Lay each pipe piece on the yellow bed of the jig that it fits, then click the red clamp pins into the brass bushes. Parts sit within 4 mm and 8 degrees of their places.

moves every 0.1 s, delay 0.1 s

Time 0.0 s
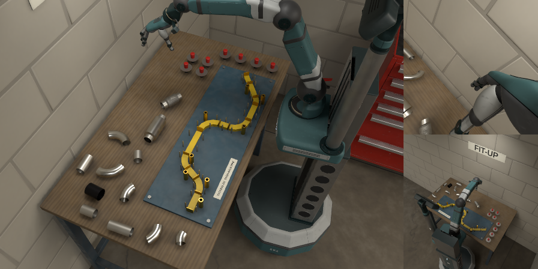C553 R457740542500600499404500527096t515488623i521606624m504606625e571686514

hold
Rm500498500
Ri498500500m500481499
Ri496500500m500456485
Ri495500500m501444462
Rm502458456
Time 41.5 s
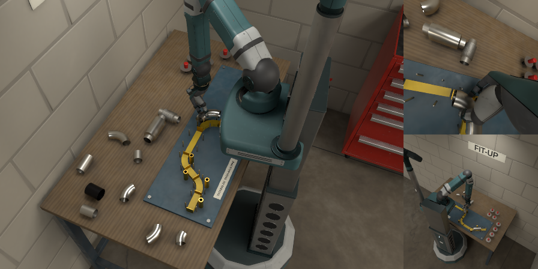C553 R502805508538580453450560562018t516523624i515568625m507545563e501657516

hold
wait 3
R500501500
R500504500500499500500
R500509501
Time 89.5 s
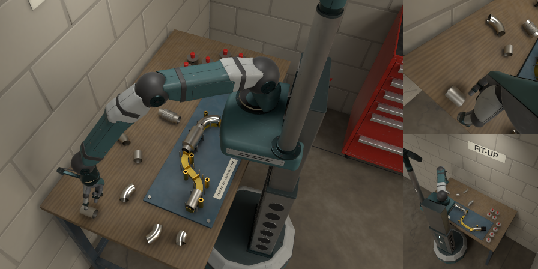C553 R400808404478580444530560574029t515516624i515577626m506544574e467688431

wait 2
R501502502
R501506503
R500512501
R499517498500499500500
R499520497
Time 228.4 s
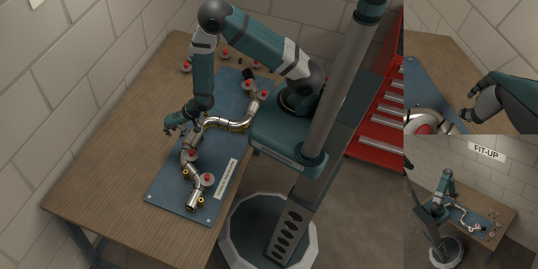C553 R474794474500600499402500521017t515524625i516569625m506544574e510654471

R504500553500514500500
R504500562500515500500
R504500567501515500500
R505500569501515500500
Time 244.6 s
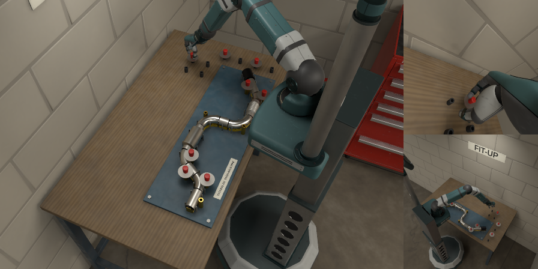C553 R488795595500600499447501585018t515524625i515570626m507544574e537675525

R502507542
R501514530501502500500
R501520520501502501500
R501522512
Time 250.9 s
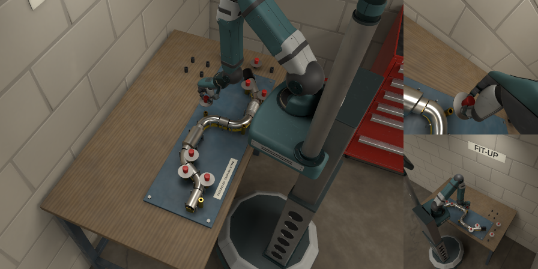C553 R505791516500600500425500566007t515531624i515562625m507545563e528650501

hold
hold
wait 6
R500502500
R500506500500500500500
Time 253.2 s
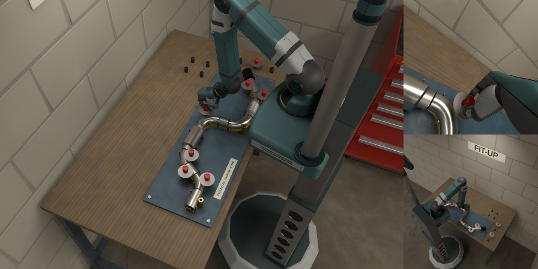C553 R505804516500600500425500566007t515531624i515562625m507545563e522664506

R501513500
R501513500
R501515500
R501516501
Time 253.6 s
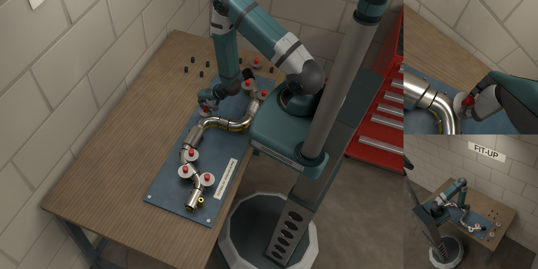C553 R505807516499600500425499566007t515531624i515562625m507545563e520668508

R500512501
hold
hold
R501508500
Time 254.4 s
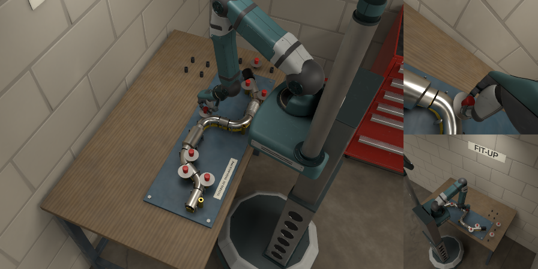C553 R505808516500600500425500566008t515531624i515561625m507545563e521668507

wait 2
R500499500t500507498i501492498
Rt500499500i500499500
Rt500498500i500502500
Rt500496500i500504500
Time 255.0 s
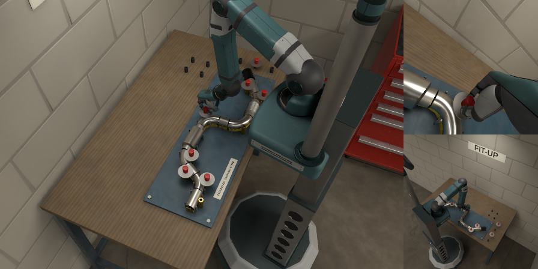C553 R505808516500600500425500566010t515529625i515563626m507545563e521668507

Rt500496500i500504500
hold
Rt500499500i500502500m500498503
Rm500500506
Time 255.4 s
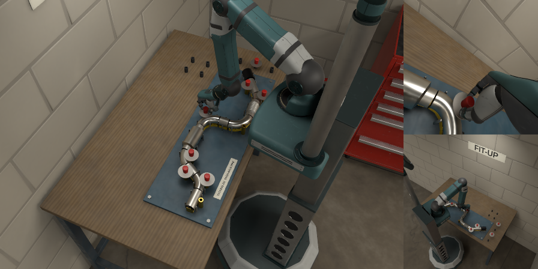C553 R505807516500600500425500566015t515526624i515567626m507545563e521667507

Rt500498500i500503500m499500506
R500497500m499500503
R500492501m500498504
R500482501m500499504
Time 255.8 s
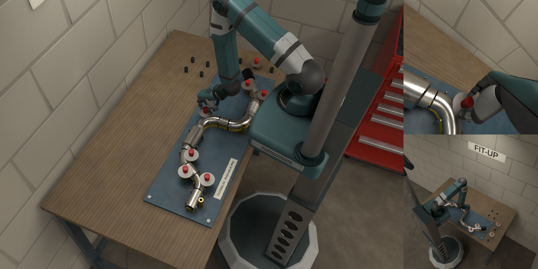C553 R505806516500600500425500566018t515524624i515570626m506544570e521666507

R501473502500501500500m500499504
R503472507500502500500
R505478516500504500500m500501502
R507487530500508500500m500501501
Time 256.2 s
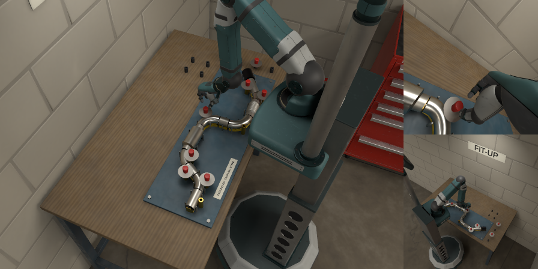C553 R506797518500600500426500567018t515524624i515570626m506543573e525657505

R510495543500511500500
R513499555500512500500
R515500562500513500500
R517500566500513500500
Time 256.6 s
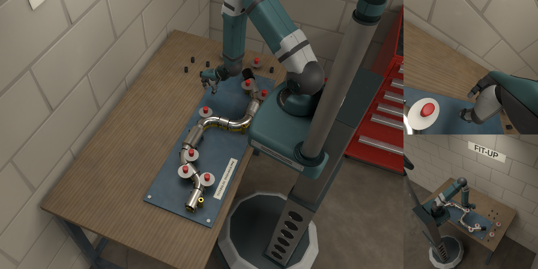C553 R510794540500600500439500579018t515524624i515570626m506544574e536654512

R518500566500513500500
R518500566501512500500
R518500566501510500500
R518499566501509500500
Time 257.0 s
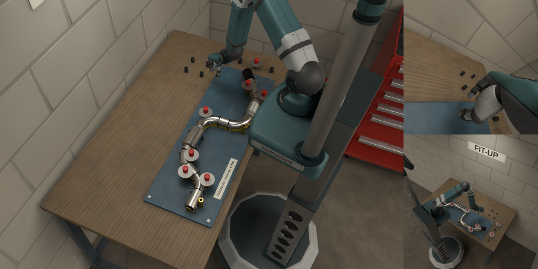C553 R517794567499600500454500589018t515524624i515570626m506544574e545658521

R518500566500509500500
R518500566500509500500
R518500566500508500500
R517499564501507500500
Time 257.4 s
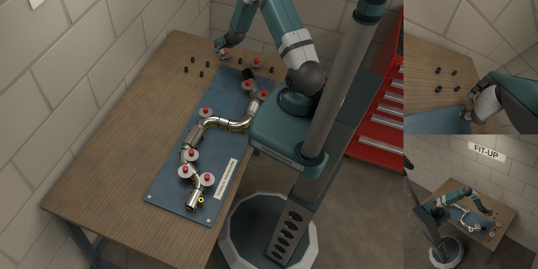C553 R524794594500600499465501594018t515524624i515570626m506544574e552665528

R516500561501506500500
R514503553501505500500
R512507545501504500500
R509514534501503500500
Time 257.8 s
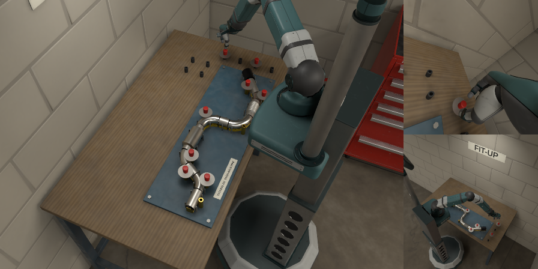C553 R529796616500600499472500596018t515524624i515570626m506544574e557676534

R507520524
R504522513
R502520506
R501514502
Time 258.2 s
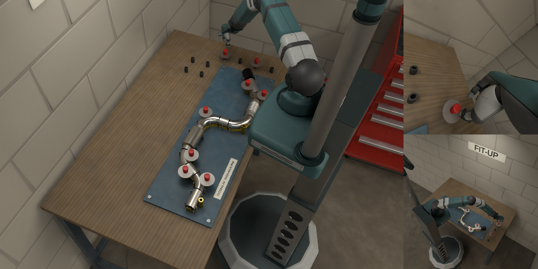C553 R531804623500600500474500597018t515524624i515570626m506544574e558688537

R500508500
hold
hold
hold
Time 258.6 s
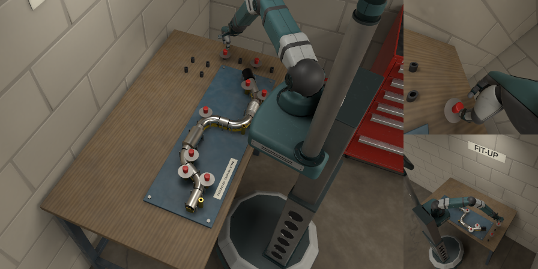C553 R531806623500600500474500597018t515524624i515570626m506544574e558690538

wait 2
R500502500
R500505500
R500510499
R500514499
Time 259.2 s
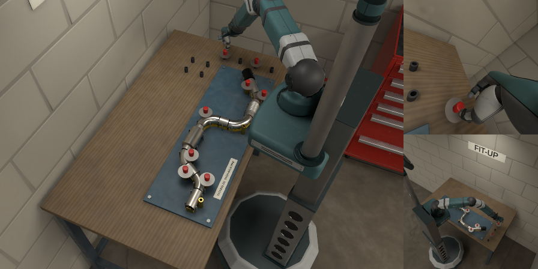C553 R531808623500600500474500597018t515524624i515570626m506544574e558691538

R500517499
R500518499
R500515500
R500513500
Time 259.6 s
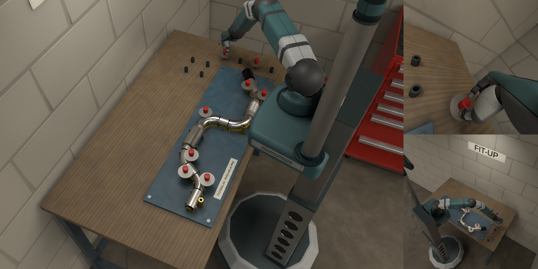C553 R531815623500600500474500597018t515524624i515570626m506544574e558698538

R500508500
hold
R500500501
hold
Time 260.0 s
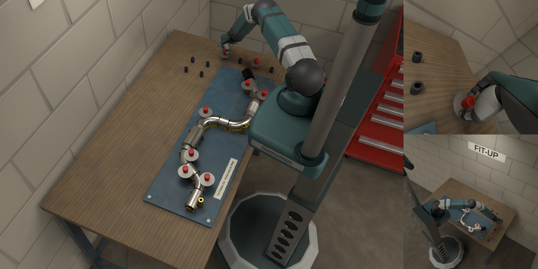C553 R531817623500600500474500597018t515524624i515570626m506544574e558700538

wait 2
Rt500505500i500493500
hold
Rt500505500i500493500
Rt500505500i501493500
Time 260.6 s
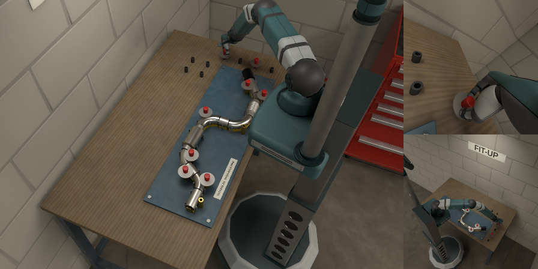C553 R531817623500600500474500597013t515527624i515566626m506544574e558700538

Rt500504500i501493500
Rt500502499i500495498
Rt501508497i501490496m500500498
Rt501515495i502485494m500500497
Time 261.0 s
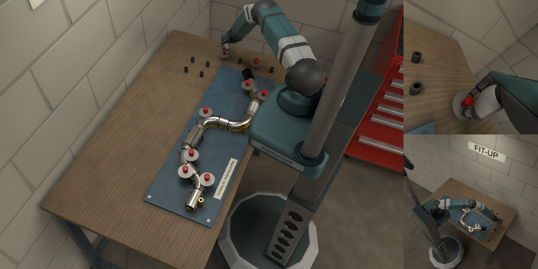C553 R531817623500600500474500597009t515529625i516562627m506544574e558700538

Rt502516495i503485494
R500498499i502484495m500500497
R500494499m500500497
R500487500t501515496i503484495m500500497
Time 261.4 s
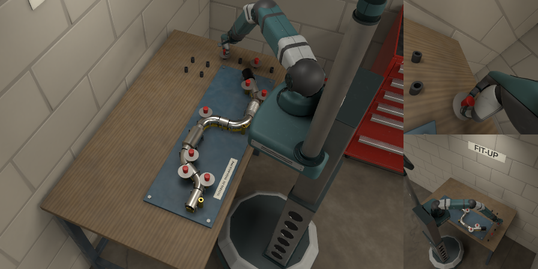C553 R531817623500600500474500597007t515530624i516561625m506544571e558700538

R500479500m500500497
R500472499
R500468500m500500497
R500465500
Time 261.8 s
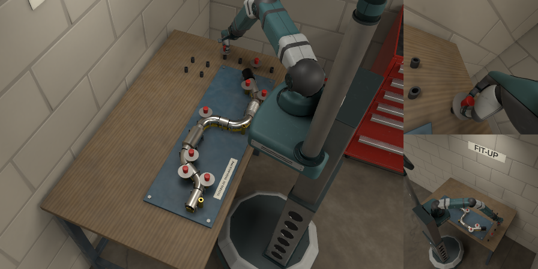C553 R531809623500600500474500597008t515530624i516560626m506544568e558692538

R500466500m500500497
R500470500
R500476500m500501497
R500483500
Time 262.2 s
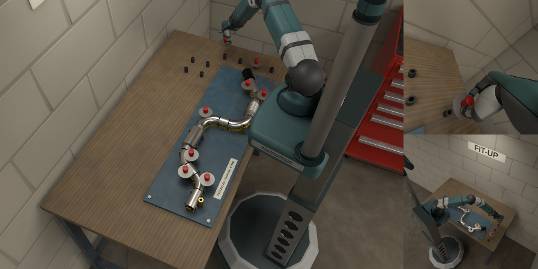C553 R531795623500600500474500597008t515530624i517560626m507544564e558679536

R500489500
R500494500
R500497500
hold
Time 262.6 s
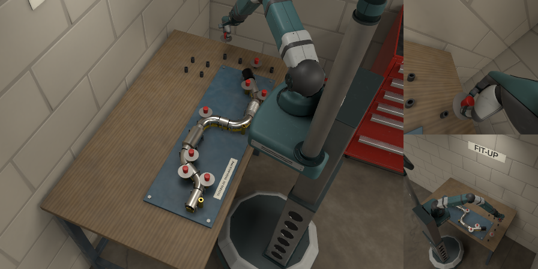C553 R531791623500600500474500597008t515530624i517560626m507545563e559677535

hold
hold
B496500497
B485500486
B470501471
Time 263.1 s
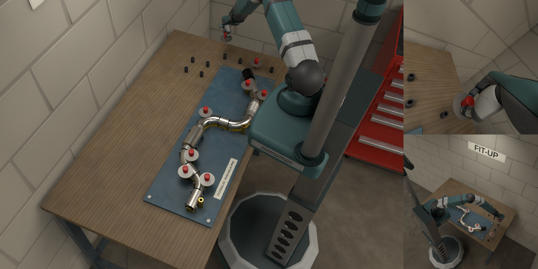C553 R531791623500600500474500597008t515530624i517560626m507545563e559677535

R504498499 B455502456
R505498499500501501500t502515495 B446503448
B441503445
B443503447
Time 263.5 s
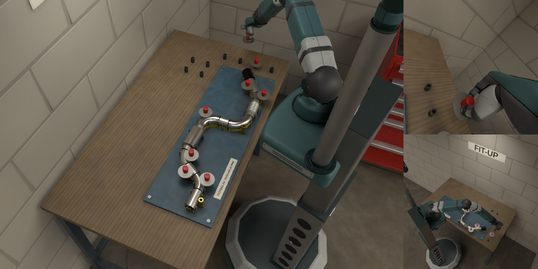C553 R565791619500600500485500599008t516530624i517560626m507545563e582677528

B450502453
B461502463
R498500501 B476501478
hold
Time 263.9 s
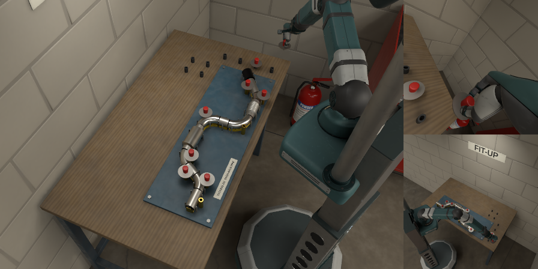C553 R608790607499600500501500600008t516530624i517561626m507545563e613677514

R496501501500499499500
R498501501
hold
hold
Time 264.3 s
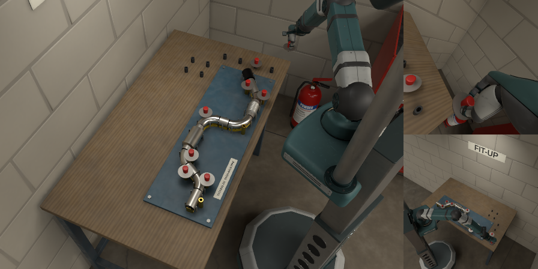C553 R608791606500600500500500600008t516530624i517561626m507545563e612677514

hold
hold
hold
hold
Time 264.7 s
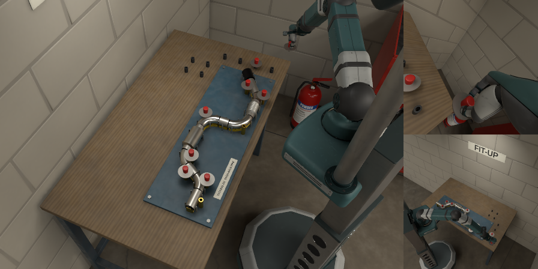C553 R608791606500600500500500600008t516530624i517561626m507545563e612677514

R499499497
R496500494
R491500484500498500500
R485499473500497500500
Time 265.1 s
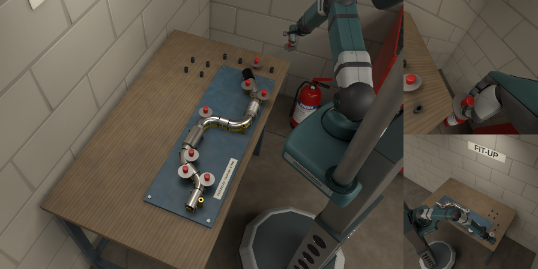C553 R608791605500600500500500600008t516530624i517561626m507545563e612676514

R477499459500496500500
R470499449500494500500
R466500442500493500500
R465500439499492500500
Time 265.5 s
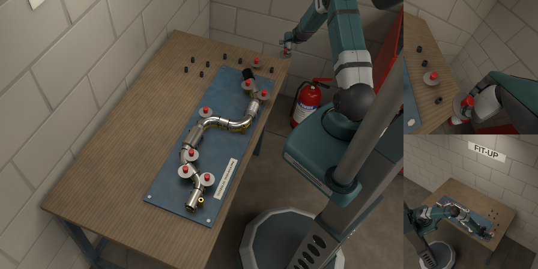C553 R598790587500600501492499600008t516530624i517561626m507545563e606663509

R464500438499492500500
R463500438499491500500
R463500438499490500500
R463500438499489500500
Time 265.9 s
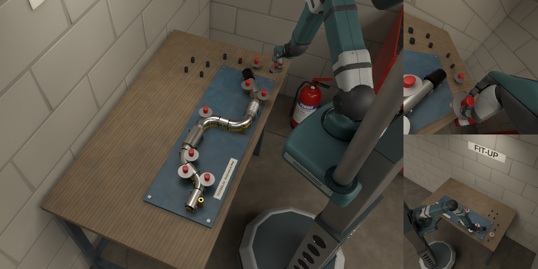C553 R585790565500600501482499598008t516530624i517561626m507545563e600656504

R463500438499489500500
R462500437499488500500t503515496
R462501437499486500500
R462500438500485500500
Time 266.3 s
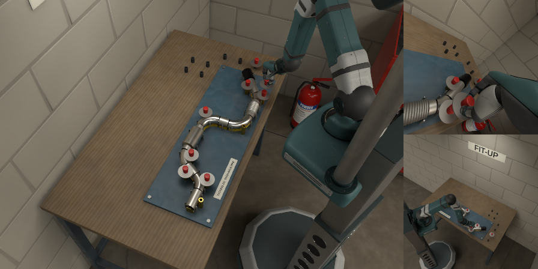C553 R571790539500600501466500594008t516530624i517561626m507545563e589651498

R462500438500484500500
R464501440499484501500
R467501446499485500500
R471501453499486500500
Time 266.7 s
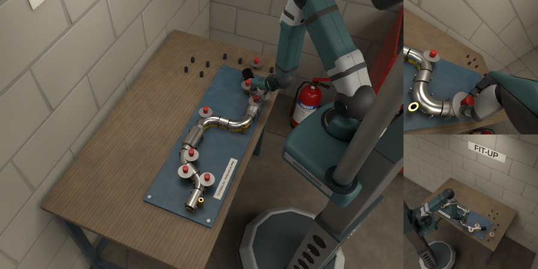C553 R556790512500600501444500583008t518530624i517561626m507545563e573650488

R477500464499489500500
R483500474499492501500t500515496
R490500485500495501500
R495500493
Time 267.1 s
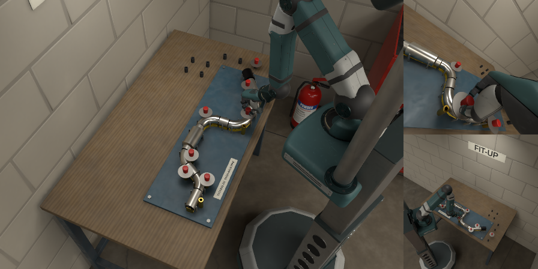C553 R548790498500600500433500574008t518530624i517561626m507545563e566650483

R497500497
R499500499499500500500
hold
hold
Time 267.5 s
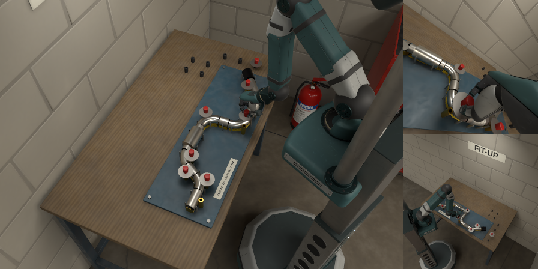C553 R547791497500600500432500573008t517530624i517561626m507545563e566650483

hold
R500502500
R500506500
R499513500
R499518500
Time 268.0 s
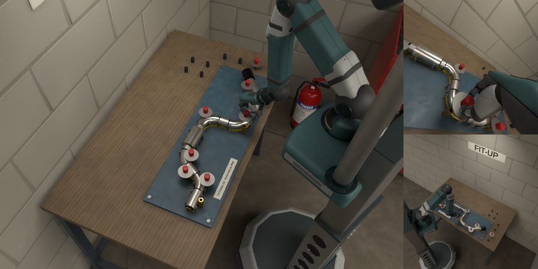C553 R547792497500600500432500573008t517530624i517561626m507545563e564653484

R500521500
R500521500
R501519500
R500515500
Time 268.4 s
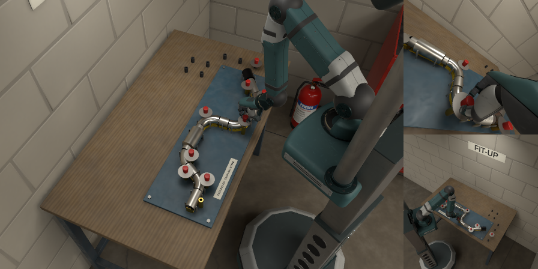C553 R547801497500600500432500573008t517530624i517561626m507545563e561662488

R500510500
R500505499
R501502499
hold
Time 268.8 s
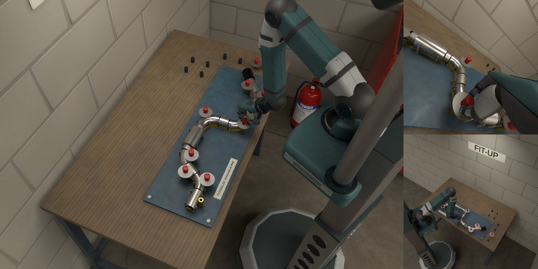C553 R546804497499600500432499573008t517530624i517561626m507545563e560665489

hold
R501503499
R501505499t500515496i502484494
R501509500
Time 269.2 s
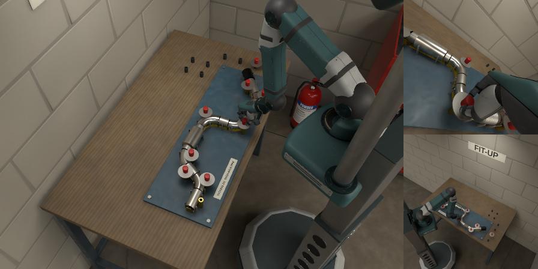C553 R547805497499600500432499573008t517530624i517561626m507545563e559665489

R501511500
R501513499
R501516499
R501513499
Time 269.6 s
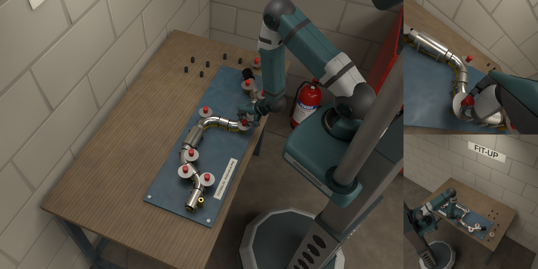C553 R546808498499600501432499573008t516530624i516560625m507545563e558669490

R501513499
hold
hold
R501509499
R502505499
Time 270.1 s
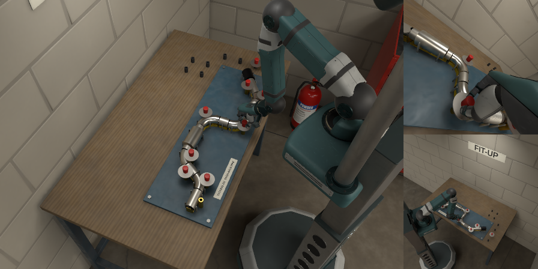C553 R546808497499600500432499574008t516530624i516560625m507545563e558669490

R502501499500499499500
R501498499
R501497499
hold
